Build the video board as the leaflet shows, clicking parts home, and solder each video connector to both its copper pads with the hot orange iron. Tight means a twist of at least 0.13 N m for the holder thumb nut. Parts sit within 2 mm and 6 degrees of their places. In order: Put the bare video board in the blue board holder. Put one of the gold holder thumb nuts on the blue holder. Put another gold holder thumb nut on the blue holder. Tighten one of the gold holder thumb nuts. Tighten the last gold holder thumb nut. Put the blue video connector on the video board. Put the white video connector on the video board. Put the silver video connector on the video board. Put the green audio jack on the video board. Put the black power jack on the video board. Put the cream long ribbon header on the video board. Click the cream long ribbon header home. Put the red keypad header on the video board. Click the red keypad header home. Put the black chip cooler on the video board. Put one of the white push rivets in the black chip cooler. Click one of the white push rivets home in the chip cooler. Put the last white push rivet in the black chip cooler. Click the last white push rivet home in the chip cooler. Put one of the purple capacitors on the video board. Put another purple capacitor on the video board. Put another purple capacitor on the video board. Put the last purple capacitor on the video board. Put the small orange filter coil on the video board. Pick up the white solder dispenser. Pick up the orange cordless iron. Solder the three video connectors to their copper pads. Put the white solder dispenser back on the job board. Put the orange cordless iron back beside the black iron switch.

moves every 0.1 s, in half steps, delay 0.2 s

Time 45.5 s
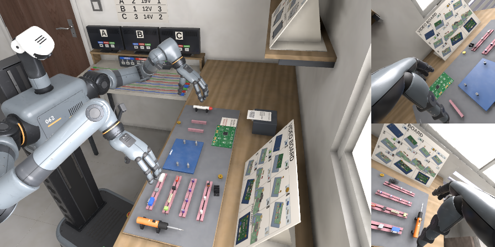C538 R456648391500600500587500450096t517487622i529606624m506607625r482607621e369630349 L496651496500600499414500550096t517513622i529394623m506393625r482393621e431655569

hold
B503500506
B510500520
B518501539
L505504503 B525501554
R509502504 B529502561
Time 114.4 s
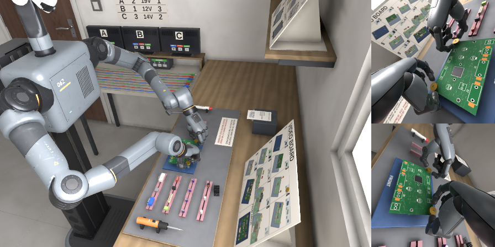C538 R491701443500600499569501573013t517526607i526567609m506544574r487540566e410640364 L500702477500600499437500578013t518474608i526433609m506456574r487460566e430639565

R498500502502462502500t500505500i499495500 Lt500495500i500505500
Ri499495500 L500500500500502500500
Ri499494500 L500500500500504500500i500505500
R500498500500504500500t500497500i499494500 L500500500500504500500t500503499i500505500
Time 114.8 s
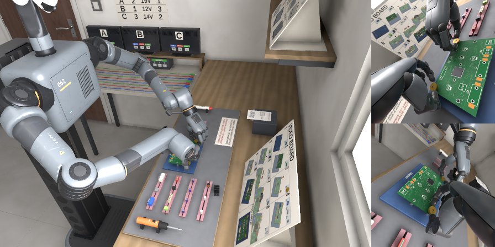C538 R491702443500600500528500596009t517528608i525563609m506544575r487541566e419631365 L500702477500600500436500577010t518472608i526436609m506456575r487460567e429639565

Rt501499499i500498498 Li500505500
R500500500t502508496i500492494m500500498r500500498 L500500500t501496497i500505497m500500499r500500499
Rt503517493i499485490m500500497r500500497 Lt501488496i499510494m500500497r500500497
Rt503519491i499482488m500500497 Lt502483493i499514490
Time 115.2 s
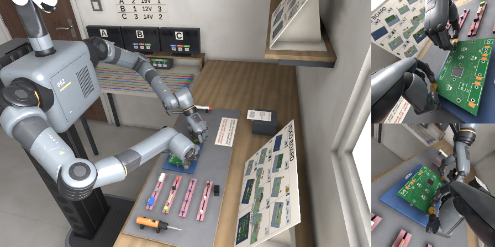C538 R491701443500600500529500596007t517528607i525560610m506544575r487541566e419631365 L500702477500600499438500579009t517473607i525440610m506456575r487460567e430639565

Rm500500497r500500497 Lt501486495i499513492m500500497r500500497
Rt503521490i498480487m500500497r500500497 Lt501489496i499511493m500500497r500500497
R500500500500506500500m500500497 Lt502486494i499514491m500500497r500500497
R502502500500524500500m500500497r500500497 Lt503484493i499516489m500500497r500500497
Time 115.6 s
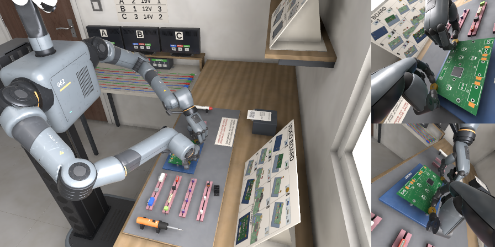C538 R491701443500600500530500595005t517531607i525560609m506544571r487541562e419631365 L500702477500600500438500578006t517470607i525440609m506456571r487459563e430639565

R502502498500544500500m500500497 Lt503482491i499518487m500500497r500500497
R501502496502554500500 Lm500500497
R503502495502550500500m500500497r500501498 Lm500500497r500499498
R505502495500530500500 Lt503482491m500500497r500499498
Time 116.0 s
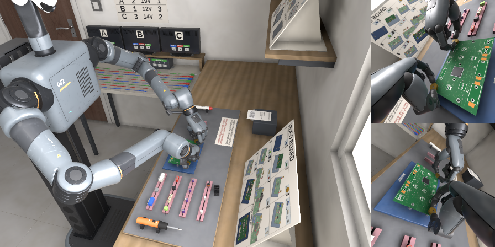C538 R491701443500600500550500586004t514531607i525559609m506544567r487541559e416632364 L500702477500600500438500578006t517470607i525440609m506456567r487459559e430639565

R505502495500512498500
Rt510520489m500501499r500501499
R507502495500502500500 Lm500499499r500499499
hold
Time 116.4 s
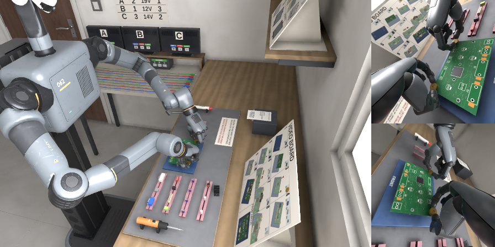C538 R490701443501600500565499576003t511532607i525559609m506544564r487542557e411637363 L500702477500600500438500578006t517470607i525440609m506456564r487458557e430639565

hold
R505502493498536500500
R504502491498566500500
R504502491500552498500t512520489i498480486
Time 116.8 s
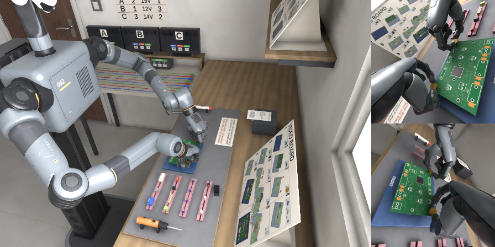C538 R490701443500600500567500574004t511532607i525559609m506545564r486542557e412637363 L500702477500600500438500578006t517470607i525440609m506455563r486458556e430639565

hold
Rt515520488
hold
Rt512516492i499485490 Lt502486494i499515490
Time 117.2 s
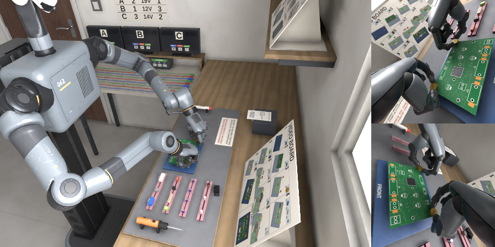C538 R490701443500600500585500553003t509532607i525558610m506545564r486542557e406645366 L500702477500600499438500578006t517469607i525440609m506455563r486458556e430639565

Rt504506498i499494497 Lt501495498i500506497
Rt500499500i500501500 Lt500501500i500499500
Rt500498500 Lt500502500
Rt499497500i500502500 Lt500503500i500498500
Rt499497500i500502500 Lt500503500i500498500
R500502498t501495500i500506500m500500502r500499501 Lt500506502i501493500m500501502r500501502
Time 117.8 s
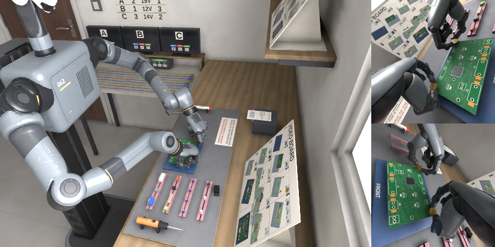C538 R491701443501600500586500552004t509531607i525559610m506545564r486542557e406645366 L500702477500600500438500578008t517470607i525438609m506455563r486458556e430639565

Rt505494500i501509499m500499505r500499505 Lt500505501i501494500m500501506r500501505
R500500502t507496501m500500506r500498506 Lt500502500r500501505
Rt506498500i500503499m500500506r500499506 Li500499500m500500506r500501506
R500496500t504500500m500500506r500499505 L500498500t500499500m500500506r500501505
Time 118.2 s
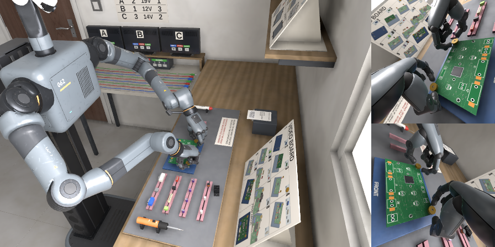C538 R491701442500600500586500551013t510526607i526566609m506544566r487541559e406645366 L500702477500600500438500579016t517476608i526432609m506456565r487458559e430639565

R498486498i500499500 L500486500m500500505r500501504
R495474495500502500500r500500502 L500468500
R480470479502514498500m500500501 L500442502r500500501
R462478458502528498500 L503422508502502500500m500500501
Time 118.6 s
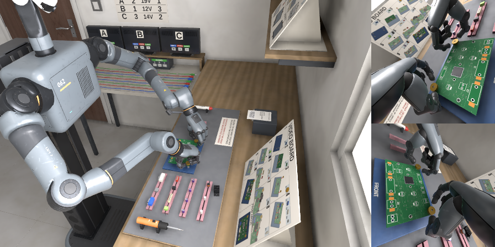C538 R491700442500600500586500551016t516524607i526569609m506544574r487540566e406644365 L500701477500600500438500579016t517476608i526431609m506456573r487460565e430638565

R445488441501540496500 L512428530500510500500
R436496428501546496500 L522450557500520500500t500501500
R431500423501550496500 L532476578500526502500
R429502423501552494500e403510479 L540492588499530504500
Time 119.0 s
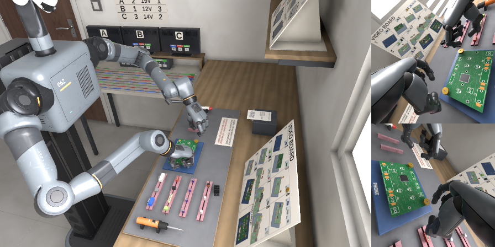C538 R484695434503600501594497535015t517525607i526568609m506544574r487540566e396646360 L501687480500600500441500580016t517476608i526431609m506456575r487460566e432630570

R429502423499552494500 L540498586498532502500
R431502423499552496500 L532500576498530502500
R431504423501552496500 L522500557498520502500
R437504430501550494500 L515500536500508500500
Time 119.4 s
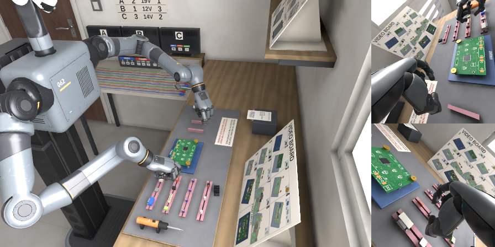C538 R470695417507600500600493498015t517525607i526568609m506544575r487540566e375649355 L509684498499600499459500591017t517477608i526431609m506456575r487460566e433618574

R449514444499540496500e441496502 L507502519
R465526462498526498500
R480534477498512500500
R490532490500504500500
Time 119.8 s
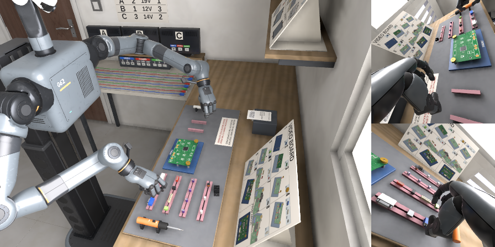C538 R458696404510599499594490466015t517525607i526568609m506544575r487540566e358648355 L512684506499600499467501594017t517477608i526431609m506456575r487460566e433617574

R497520496
hold
hold
hold
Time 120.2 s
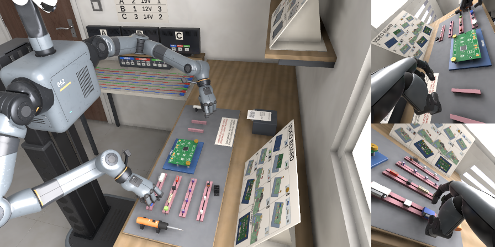C538 R454702399511599498590489458015t517525607i526568609m506544575r487540566e354648355 L513684507499600499467500594017t517477608i526431609m506456575r487460566e433617574

R500510500
R500520498
R498524498
R498522500
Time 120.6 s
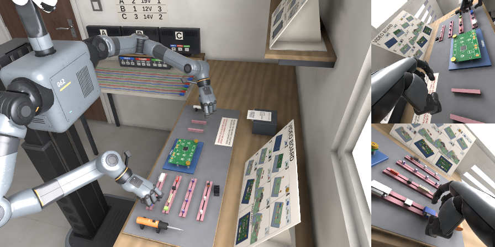C538 R454704399511599498590489459015t517525607i526568609m506544575r487540566e354649356 L513684507499600499467500594017t517477608i526431609m506456575r487460566e433617574

R500514500
hold
hold
Rt501502500i500497500
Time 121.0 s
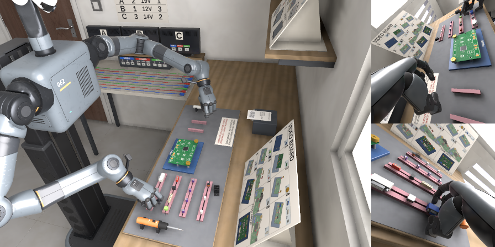C538 R454708399511599497590489459015t517525607i526568609m506544575r487540566e354650357 L513684507499600499467500594017t517477608i526431609m506456575r487460566e433617574

Rt501505500i500495500
hold
Rt500503500i500495500
Ri500495500
Rt500497500i500499500
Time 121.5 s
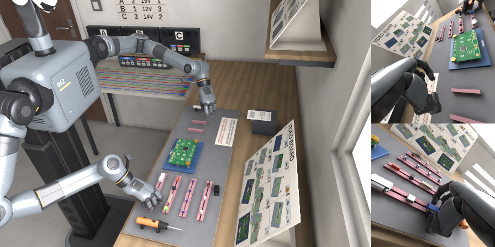C538 R454708399511599498590489458009t518528607i526564609m506544575r487540566e354650357 L513684507499600499467500594017t517477608i526431609m506456575r487460566e433617574

Rt500500499i500499499
Rt501503498i500498498m500500497r500500497
R500498500t501505498i500496497
R500490500i500496498m500500497r500500497
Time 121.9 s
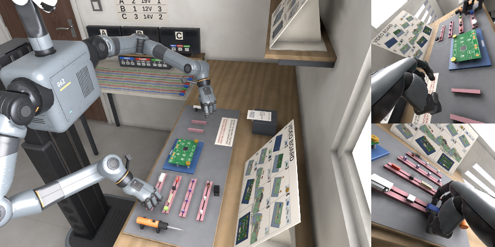C538 R454708399511599498590489458009t517527607i525562609m506544575r487540566e354650357 L513684507499600499467500594017t517477608i526431609m506456575r487460566e433617574

R500476502t500504499i499494498m500500497r500500497
R504454513m500500497r500500497e513496494
R510440531t500505499m500500497r500500497e526504499
R519456560t501505499m500500497r500500497e545530522
